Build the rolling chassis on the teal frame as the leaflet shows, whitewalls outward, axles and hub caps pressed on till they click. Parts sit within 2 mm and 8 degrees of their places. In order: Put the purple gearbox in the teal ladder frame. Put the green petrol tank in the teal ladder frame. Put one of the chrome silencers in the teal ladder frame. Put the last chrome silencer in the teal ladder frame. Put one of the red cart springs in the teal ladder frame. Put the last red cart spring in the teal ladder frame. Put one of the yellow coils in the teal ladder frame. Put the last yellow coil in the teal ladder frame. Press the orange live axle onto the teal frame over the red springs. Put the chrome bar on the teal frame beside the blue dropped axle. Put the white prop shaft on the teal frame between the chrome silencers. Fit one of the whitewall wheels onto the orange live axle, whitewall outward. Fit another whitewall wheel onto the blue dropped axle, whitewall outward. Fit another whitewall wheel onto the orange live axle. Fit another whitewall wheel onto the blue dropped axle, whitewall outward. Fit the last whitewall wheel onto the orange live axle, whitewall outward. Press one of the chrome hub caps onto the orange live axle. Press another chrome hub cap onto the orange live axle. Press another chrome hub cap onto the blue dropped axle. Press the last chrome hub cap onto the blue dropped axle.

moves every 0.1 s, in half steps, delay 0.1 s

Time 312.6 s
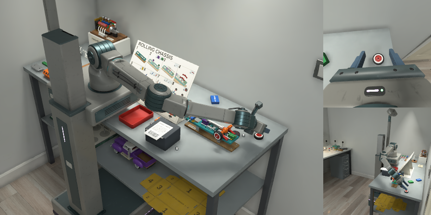C534 R617769606554562557572502430070e500711581

hold
hold
hold
R502516500
R502532498
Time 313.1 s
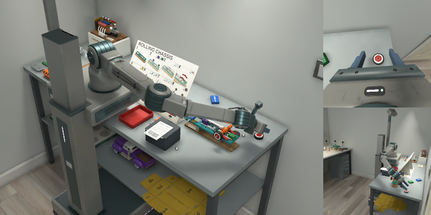C534 R617770605554562557572502430070e500712582

R500542500
R500542500
R500534500
R500526500
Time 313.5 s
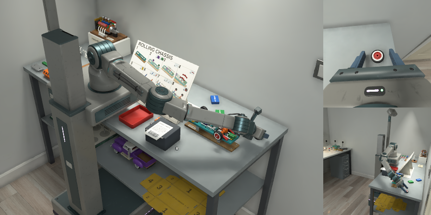C534 R617779605554562557572502430070e501717584

R500512500
hold
hold
R500500500500500500462
hold
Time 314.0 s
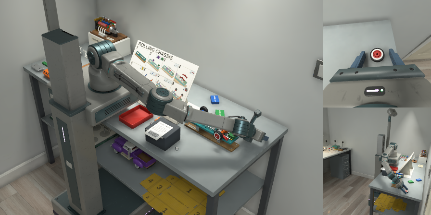C534 R617780605554562557572502430070e502718585

hold
hold
hold
hold
R498482500
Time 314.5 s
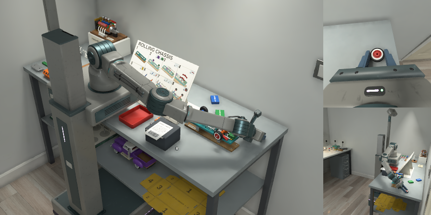C534 R617780605554562557572502430041e502718585

R496460500502502502500
R482440499509512513500
R464432500519524523500
R444430501528534534500e441434443
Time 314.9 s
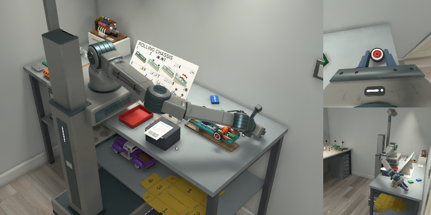C534 R612768605553563556562516423041e497709578

R434430500532540540500e435428446
R430430502534544542500
R428430502536546542500e434422460
R428430500536546542500e434424468
